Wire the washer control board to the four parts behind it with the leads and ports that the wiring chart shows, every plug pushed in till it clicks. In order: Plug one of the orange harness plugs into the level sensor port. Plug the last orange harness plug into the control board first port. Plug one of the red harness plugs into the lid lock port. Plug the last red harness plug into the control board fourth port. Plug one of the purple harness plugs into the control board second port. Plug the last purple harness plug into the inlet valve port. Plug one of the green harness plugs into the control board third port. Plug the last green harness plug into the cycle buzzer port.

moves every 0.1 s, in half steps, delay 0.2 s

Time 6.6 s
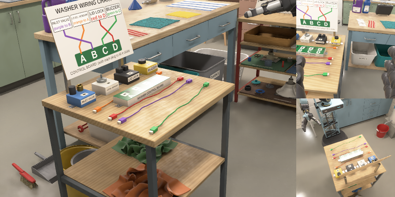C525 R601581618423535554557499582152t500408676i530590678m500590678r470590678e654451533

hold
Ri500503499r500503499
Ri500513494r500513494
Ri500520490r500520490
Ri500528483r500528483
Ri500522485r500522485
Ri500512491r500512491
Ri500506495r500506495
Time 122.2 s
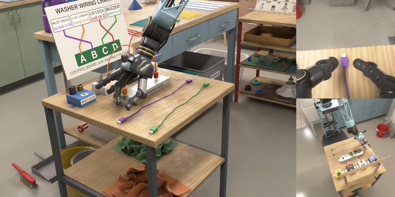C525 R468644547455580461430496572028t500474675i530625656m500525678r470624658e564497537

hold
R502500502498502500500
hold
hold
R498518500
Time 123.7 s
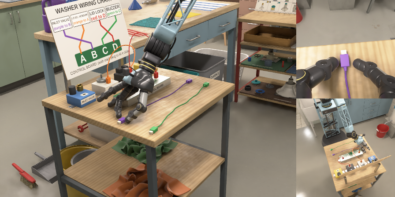C525 R467655548453578458432499573028t500474675i530625656m500525678r470624658e562508547

R500504500t500504500m500495500
R500502500502502500500
Rt500505500m500495500
Rt500505500m500495500
R500504500t500505500m500495500
R500508500t500505500m500495500
Rt500505500m500495500
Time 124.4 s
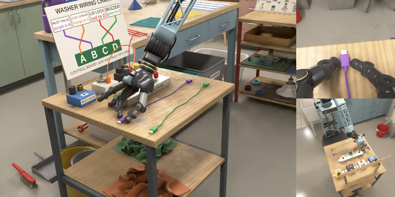C525 R467655548453578459433498574019t500477676i530625656m500519678r470624658e562508546

Rt500502499i500499501m500497498
R498510502t500505498i500495505m500492497r500498502
Rt500507497i500493506m500490495r500493506
R500502502i500493506r500490508
R500496502i500492506m500491497r500491507
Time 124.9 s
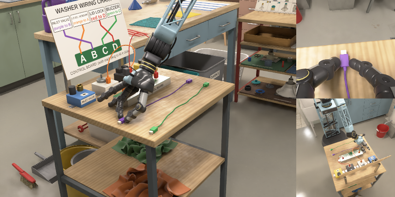C525 R467655547453578458433499574014t500478676i530624657m500516678r470624658e562508546

R500488502i500492506r500492506
R502478500i500492506r500492506
R502472502t500506498i500492505m500493497r500492505
R503470504t500504499i500492505m500496499r500496503
R503480504t500503499i500497502m500497499r500501499
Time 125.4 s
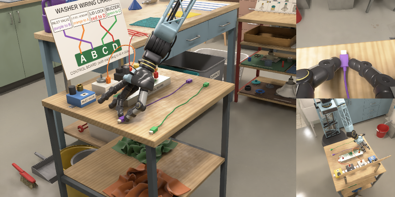C525 R468653548453578459433498574013t500479676i530612667m500515678r470612668e563506546

Ri500498501r500502498
Ri500501499r500505496
Ri500502498r500508494
R502496500t500504499m500495498
R509480507504496501500t500505499i500499500m500494498r500506496
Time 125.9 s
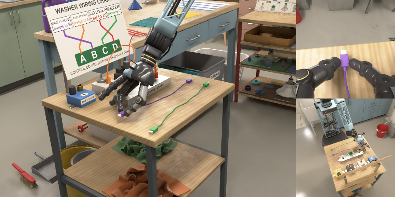C525 R468649548453578459433498574014t500479676i530605671m500516678r470606672e564503545

R518464516512490502500i500497502m500493498r500503497
R533458528526482501500t500506498i500495503m500492497r500502499
R542464538536474503500t500505498i500495503m500493497e521448462
R545472542542468503500t500506498i500495503m500492497r500494504
R543478544546466502500t500507497i500495503m500490496r500495503
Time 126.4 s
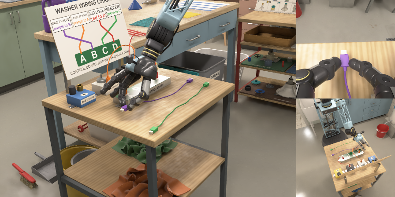C525 R472643552454581463428491569013t500479676i530605671m500516678r470612668e567497542

R539482543548468502500t500508497i500495503m500488496r500496503
R535484543548468502500t500509497i500495502m500487495r500496502
R535486539548466502500m500485494
R533486539548466502500t500510496r500499501
R532486536548466502500m500484494r500496502
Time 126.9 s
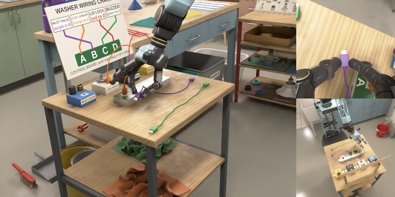C525 R482638563458590485414466537012t500480676i530597675m500515678r470607671e574486535

R531486538548466502500r500497502
R529486542548466504500r500502499
R527488544548468504500
R518490547548468504500
R508492547546466502500
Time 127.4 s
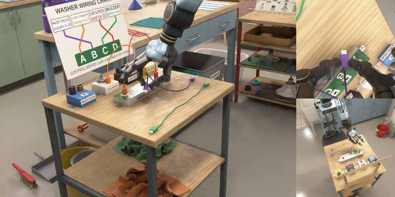C525 R490634574456589510410457493011t500480676i530595676m500515678r470599676e582480536

R496494550546466502500
R485494551546468504500
R473498549546468506500e502528545
R467502552546468506500e494536546
R461514551544470506500e482546544
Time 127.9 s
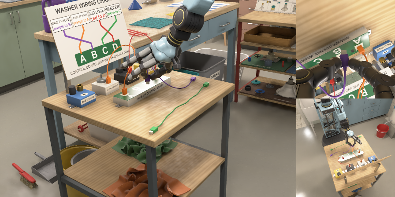C525 R491632587447579531420466450011t500480676i530595676m500515678r470606672e587480545

R458524545540472505500e472552543
R466534532530480504500e471552539
R477536523520488503500
R490534513510494501500
R495526505t500509497i500499501m500487495
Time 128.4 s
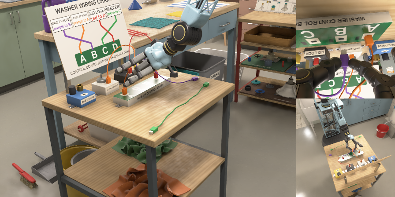C525 R481635599436564541437486424011t500480676i530595676m500515678r470606672e583491555

R500514502t500506498m500492497
R500504500500500502500t500504499i500501500m500494498r500503498
Ri500503498
Ri500504498r500504497
R500502500t500505498
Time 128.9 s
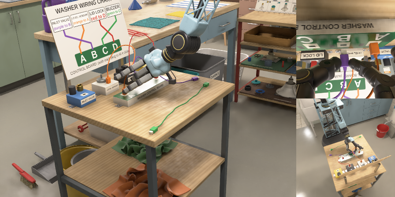C525 R479641601434562542439489421012t500480676i530595676m500515678r470606671e580497558

R500504498504502502500
R502508498505502505500
R500512498i500501499m500492497
R500514500502500500500m500493497
R500512500
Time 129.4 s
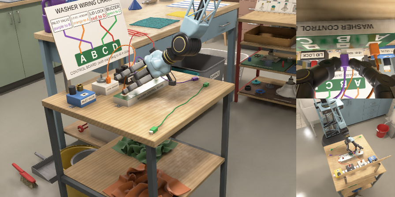C525 R479642601433560544439489421012t500480676i530599674m500515678r470606672e579498558

R500508500
R500506500
R500504500
hold
R500500500
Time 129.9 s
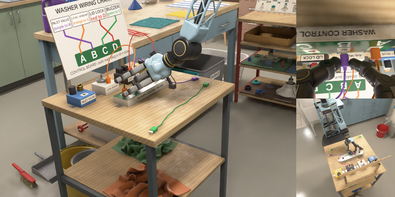C525 R479644601433560544439490421012t500480676i530599674m500515678r470606672e577500559

hold
hold
R500502500t500507498i500499501m500490497
Ri500497502m500489496r500503498
R500502500
R500502500i500497502
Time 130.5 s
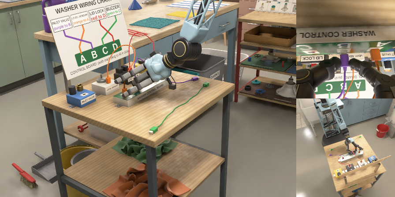C525 R479645601433560544439490421012t500480676i530600674m500515678r470606672e577500559

R500504500
R500506500
R500508500t500509497i500499500m500487495r500502499
R498508500498500498500t500511496m500484494
R498508502493500491500t500512495i500499500m500482492
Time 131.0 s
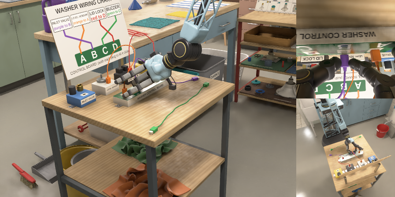C525 R480645601433559544439490421012t500480676i530596676m500515678r470606672e577501559

R498506502488498484500t500513495m500480491
R498508504484498480500t500515494m500477490
R495506505484498482500t500511496m500484493
R497508506486498482500m500484492
R498510504488498484500
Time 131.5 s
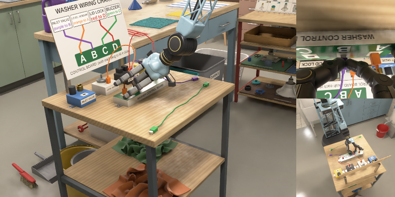C525 R479646601439569538439490422000t500487673i530595676m500508675r470608671e577499557

R498512504t500508497
R498512504
R498512504
hold
R498506504
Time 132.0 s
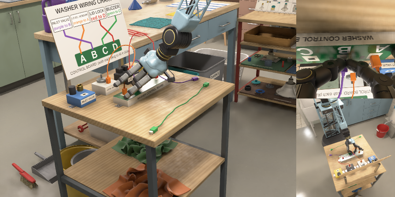C525 R479647601444576533439490422000t500488673i530595676m500508675r470608671e576497553

R498502504
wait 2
Rt500506497i500502499m500486493r500502499
Rt500499500i500510496m500497498r500507495
Rt500490502i500519490m500510501r500511492
Rt500487503i500520487m500515503
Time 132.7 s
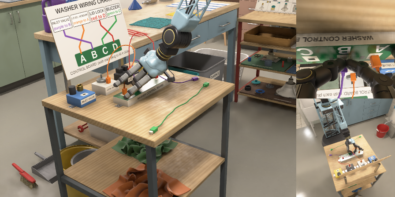C525 R479647601445576533439490422000t500488673i530595676m500508675r470608670e576497553

Rt500485504i500514490
R498500502t500487503r500505496
Rt500491502i500506495r500505496
Rt500493501i500505496m500501500r500505496
R497496508497500496500t500495501i500505496r500505495
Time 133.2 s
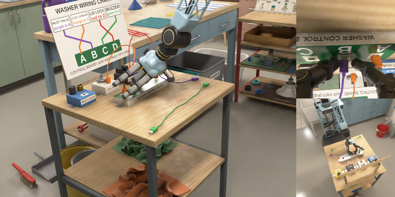C525 R479647601445576533439490422023t500476676i530617664m500522678r470618663e575497553

R493488521494500487500
R489484523494500485500t500500501i500504496
R492488513495500491500t500504500
Rt500505499i500502498
hold
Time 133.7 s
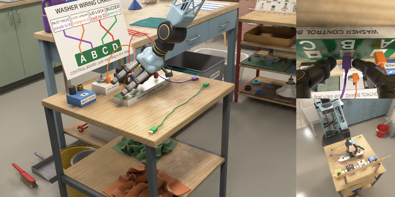C525 R478645604450581531438491422030t500470677i530623659m500523678r470624657e573496549

hold
hold
Rt500502500m500498500
Rt500505500m500495500
Rt500505500m500495500
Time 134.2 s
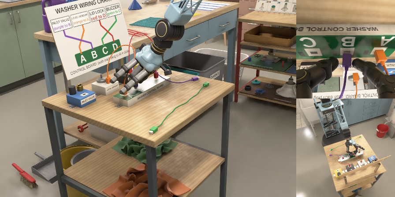C525 R478645604451582530438491422025t500474676i530625657m500523678r470624657e573496548

Rt500505500m500495500
Rt500505500m500500499
Rt500505500m500501500
Rt500504499i500499501m500493498r500500501
R500498498t500511495i500494505m500477491r500496504
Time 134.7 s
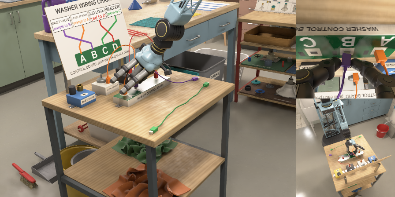C525 R478645604451582530438491422016t500480676i530625657m500519678r470624657e573496548

R501498496t500519491i500493506m500465483r500493506
R503498494t500522489i500492506m500463480r500493506
R503498494t500523489i500492506m500463481r500492506
R503500494i500492506r500492506
R503502494i500492505r500492506
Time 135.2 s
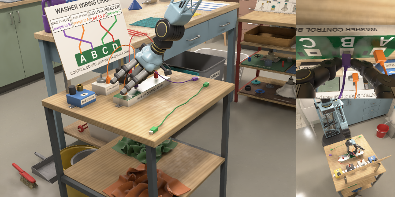C525 R478645604451582530438491422011t500482675i530618662m500517678r470619662e573496548

R502506496500498500500i500492505m500463480r500492505
R501510496i500492505r500492505
R500514498i500492505r500492505
R500516498i500492505r500492505
R501518496i500492504
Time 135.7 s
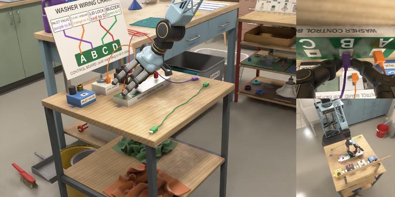C525 R478645603450581530439491421011t500483675i530606670m500517678r470607670e573496549

R502518496
R500518498
R500514498i500498501
R502508496
R502504496
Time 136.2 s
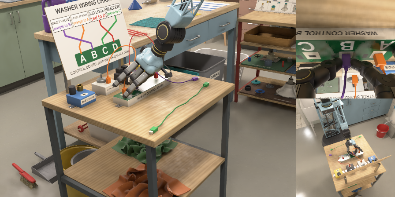C525 R478647603450581530439491421011t500483675i530596676m500517678r470599675e572497549

R502502496
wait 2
Rt500519491i500502499m500467483r500502498
Rt500508496i500514492m500482492r500512493
Rt500495500i500522487m500500498r500520487
Rt500491501i500518489m500507500r500520486
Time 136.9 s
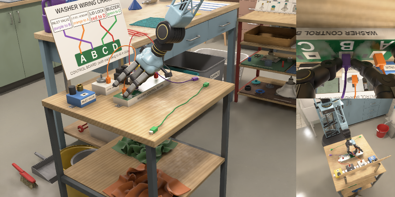C525 R478647603450581530439492421011t500483675i530595676m500517678r470599675e572497549

Rt500491501i500516489m500508500r500515488
Rt500492501i500511491m500508501
Rt500497500m500503500
hold
R504496499t500501500i500504496m500499500
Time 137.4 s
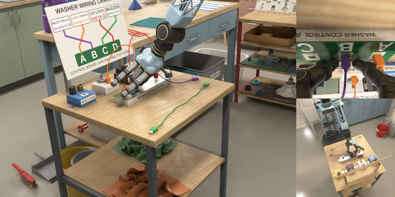C525 R478647603450582530439491421025t500475676i530620661m500523678r470622659e572497549

R511492495
R519484490
R528480484i500503497
R539468477498498498500
R554454469497494496500
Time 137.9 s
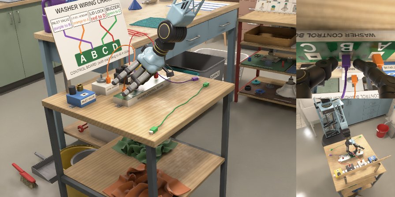C525 R480645602450582530439491421028t500473676i530621660m500525678r470625657e574495549

R564438474491484489500
R566428488486470480500i500503497
R563430514481458473500e588462536
R562444538480452471500
R560462554482450469500i500503497
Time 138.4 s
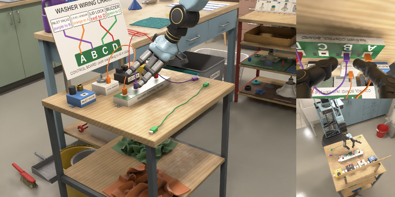C525 R493633596454586521447492415028t500473676i530620661m500525678r470625657e589482548

R560476564486448468500
R560484564490446464500i500503497
R560492564497446463500i500503497
R560498562503448460500i500503497
R560504562510450455500
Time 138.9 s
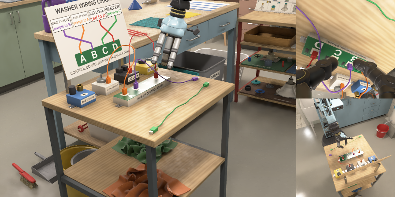C525 R509623608476597494486490401028t500473676i530618663m500525678r470625657e600483561

R561510560514454451500
R559518560521458450500
R559528558525462449500i500506495
R557540556527466445500e413550471
R550558549527472445500e403566471
